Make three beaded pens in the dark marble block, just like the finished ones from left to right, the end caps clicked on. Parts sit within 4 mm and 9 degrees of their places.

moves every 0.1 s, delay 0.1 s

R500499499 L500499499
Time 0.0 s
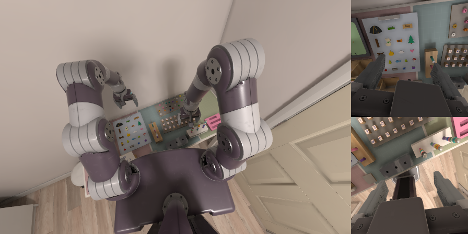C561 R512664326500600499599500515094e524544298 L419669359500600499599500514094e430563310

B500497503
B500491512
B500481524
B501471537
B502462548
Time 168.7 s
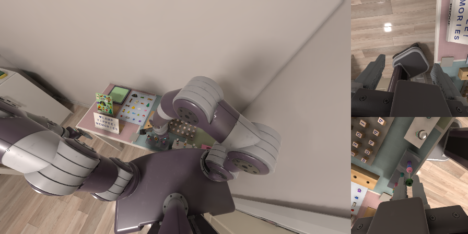C561 R477674305500600500540500408015e507557285 L373660291500600500556500583094e409546270

R499502500
R499504500
R500505500
R501504499
R501504499
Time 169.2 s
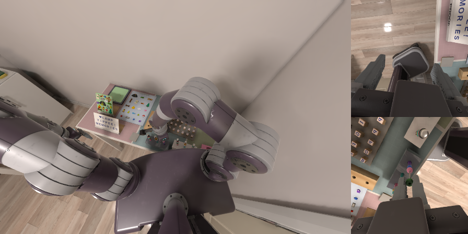C561 R476676305500600500540500408015e506558286 L373660291500600500556500583094e409546270

R501505499
R501505500
R501504500
R500504500
R500503500
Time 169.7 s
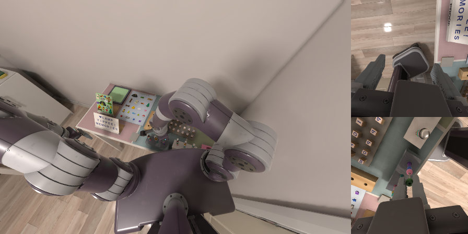C561 R476678305500600500540500408015e504560287 L373660291500600500556500583094e409546270

hold
R502500499
hold
hold
R501514499
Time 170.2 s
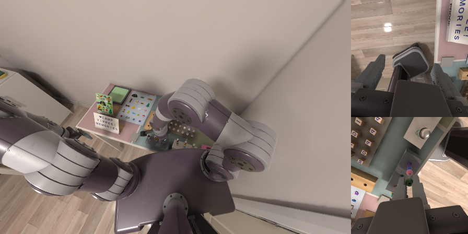C561 R476679305500600500540500408015e504560287 L373660291500600500556500583094e409546270

R501527499
R501523499
R501510500500500501510
R501502500500500501507
R501498500
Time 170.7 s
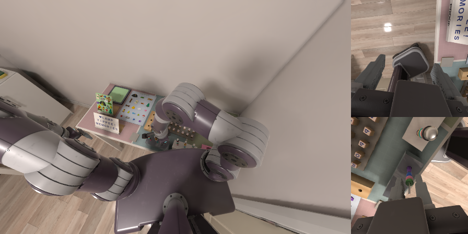C561 R476687305500600500540500408025e500566289 L373660291500600500556500583094e409546270

R501490499
R501479500
R502464501
R505456505501500499500
R517469520501500497500
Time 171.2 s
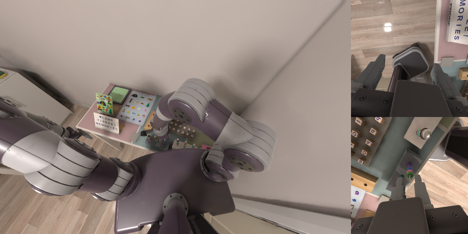C561 R476677305499600500540500408022e504560287 L373660291500600500556500583094e409547270

R530487537502500495500
R537498547502501494500
R538500550503500493500
R538500550503500493500
R539500548503500493500
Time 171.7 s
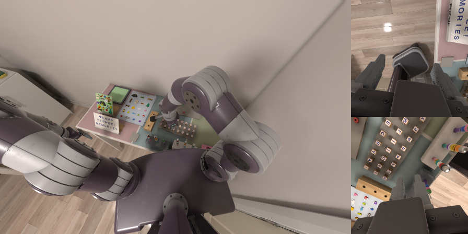C561 R491671325507600503540500408022e512556292 L373660291500600500556500583094e409546270

R539499548503500494500
R538499548504500494500
R538499549504500493500
R538499549504500493500
R538500548503500493500
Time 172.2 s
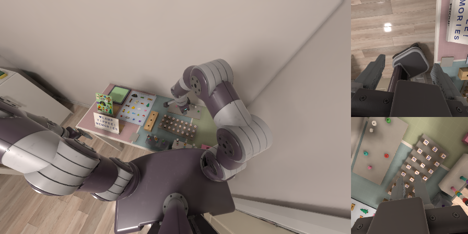C561 R511671353518598507540500408022e519561308 L373660291500600500556500583094e409546270

R538501548503500494500
R538506548504500494500
R537512546504500494500
R534522542503499494500
R530531538503499494500
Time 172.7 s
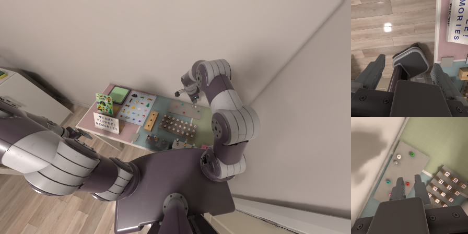C561 R529676377527596511540499408022e524572322 L373660291500600500556500583094e409546270

R525542530
R519548523503500497500
R512548514
R506543507
R502531502
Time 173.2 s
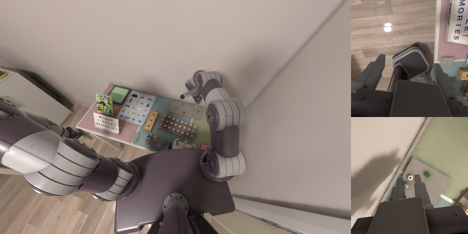C561 R537697387532594513540499408022e526590331 L373660290500600500556500583094e409546269

R501519500
R501509500
hold
hold
hold
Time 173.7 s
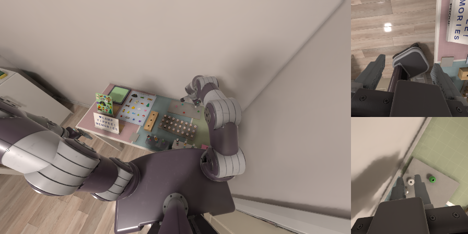C561 R538704388532594514540500408022e527598334 L373660291500600500556500583094e409546270

hold
R500507499
R501514499
R501517499
R501515499
R500510499
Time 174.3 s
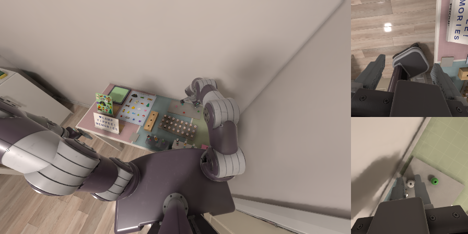C561 R538710388532594514540500408022e526604334 L373660290500600500556500583094e409546270

R500505499
hold
R501500499
R501500499500500500478
hold
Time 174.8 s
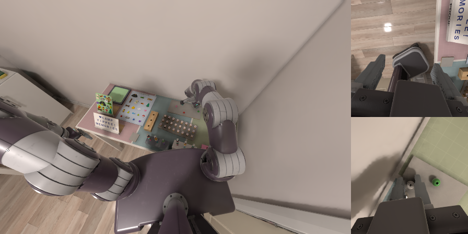C561 R537712388532594514540500408021e526605335 L373660291500600500556500583094e409546270

hold
hold
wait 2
R501506499500500500510
R501514499500500500507
R501519499
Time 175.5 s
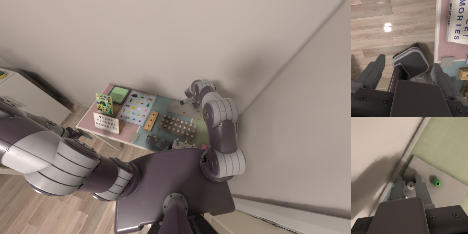C561 R538713389532594514540500408024e526607336 L373660291500600500556500583094e409547270

R501524499
R501527499
R501503504499500500500
L501500506
hold
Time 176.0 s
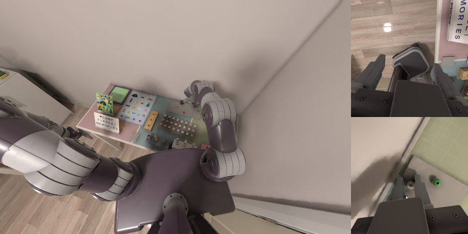C561 R537712389533593513540498408020e526607336 L373660291500600500556500583094e409547270

R501504500501500501504
hold
hold
R502503499
R502501498
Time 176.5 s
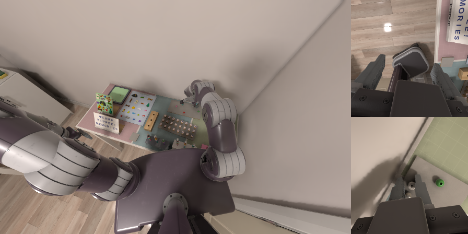C561 R537712390533593514540499408024e526608336 L373660291500600500556500583094e409547270

hold
R501500498
R501499497501500500497
R501498496
R501498497
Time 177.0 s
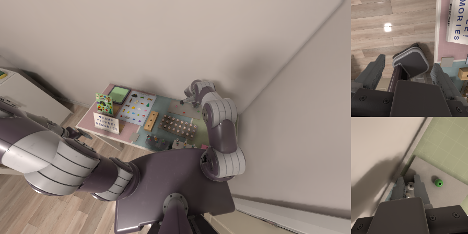C561 R537712388533593514540500408020e526606335 L373660291500600500556500583094e409547270

hold
hold
R501500499500500500480
hold
hold
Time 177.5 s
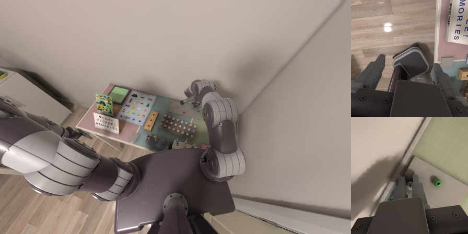C561 R537712388533593514540500408014e526606335 L373660291500600500556500583094e409547270

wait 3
R501490499
R500480499
R499464497
R497453495
R494446490
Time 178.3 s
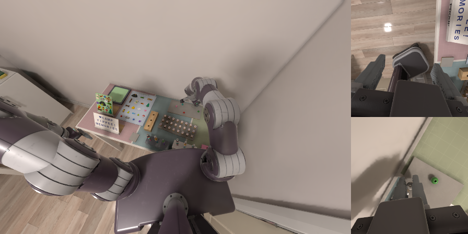C561 R537702387533593515540501409014e526594332 L373660290500600500556500583094e409547269

R491447485499501500500
R486451478
R480457471
R476464465499502500500
R472472460
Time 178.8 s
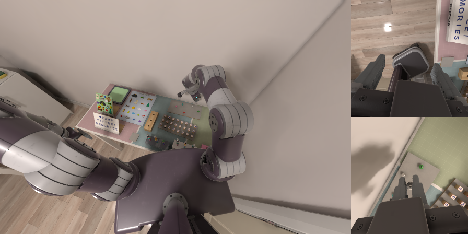C561 R531679379533593515540501408014e523576323 L373660291500600500556500583094e409547270

R470481456499502500500
R469488455
R468494454499502501500
R467498453
R467500453
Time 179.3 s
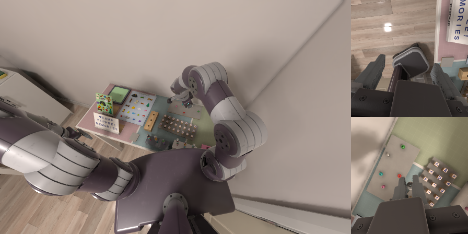C561 R515670358533593514538501407014e516565308 L373660291500600500556500583094e409547270

R467500453499502501500
R467500453
R468501452
R467500453499501501500
R467500453499502501500
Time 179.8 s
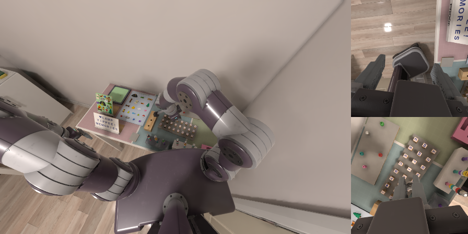C561 R497670332534593514536501407014e507561293 L373660291500600500556500583094e409547270

R468500453
R469501454499502500500
R472501458
R476502466499501501500
R485505478
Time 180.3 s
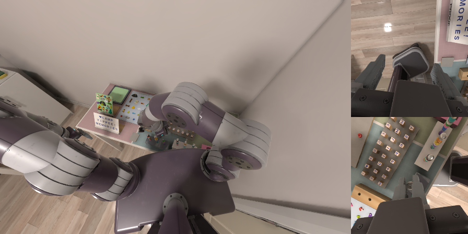C561 R481670310534593513533501406014e499562283 L373660291500600500556500583094e409547270

R493508489499501501500
R498507496
hold
hold
hold
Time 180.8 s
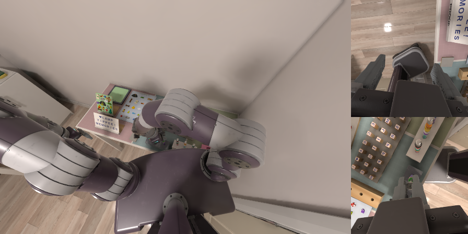C561 R478673305534593512532500405014e496563282 L373660291500600500556500583094e409547270

hold
R501502500
R501504500
R502505500
R501505500
R501505500
R501505500
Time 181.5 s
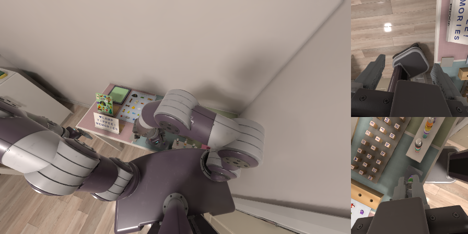C561 R478675306534593512532500405014e495565283 L373660291500600500556500583094e409547270

R501505499
R501505499
hold
hold
R501499500
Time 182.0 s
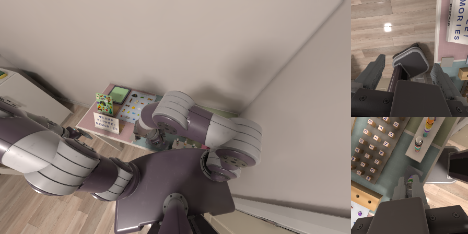C561 R478678305534593512532500405014e494566283 L373660291500600500556500583094e409547270

hold
R501503500
R501512500
R501519499
R501515499
R501507499500500500510
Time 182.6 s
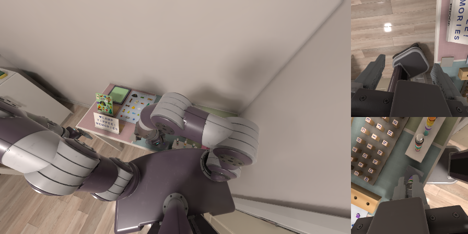C561 R478683305534593512532500405014e492571285 L373660291500600500556500583094e409547270

R501501500500500501507
hold
hold
R500497499
R500489499
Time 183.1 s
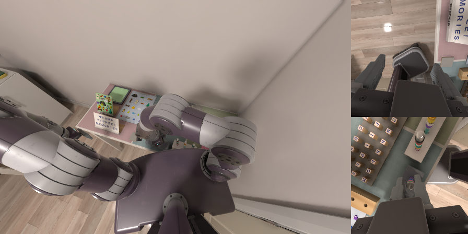C561 R478684306533594512532500405021e492571285 L373660291500600500556500583094e409547270

R501477500
R502461501
R505456507500498500500
R511469525499493502500
R517487543498489504500
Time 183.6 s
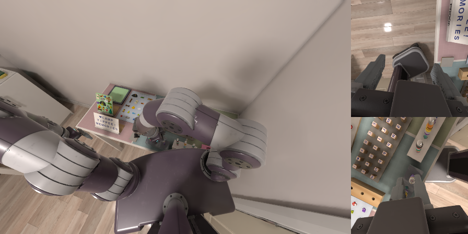C561 R479668308532594512535501406021e501560283 L373660291500600500556500583094e409547270

R520497553497487505500
R520499555498487505500
R520500555498486504500
R520500554498486504500
R521500553497486505500
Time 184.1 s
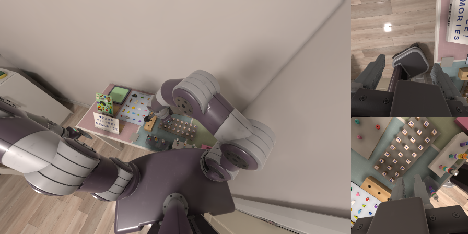C561 R488667334520597513555499417021e509559296 L373660291500600500556500583094e409547270

R521499553497486505500
R521500553497486504500
R521501553497486504500
R521504553497486504500
R521509552496486504500
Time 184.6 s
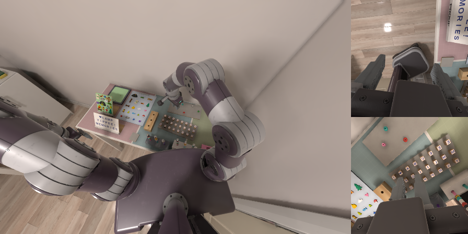C561 R496667359510599509572500431021e514562309 L373660291500600500556500583094e409547270

R521516550496487503500
R520524546496488503500
R517534540497489502500
R514542534498491502500
R511548525499493502500
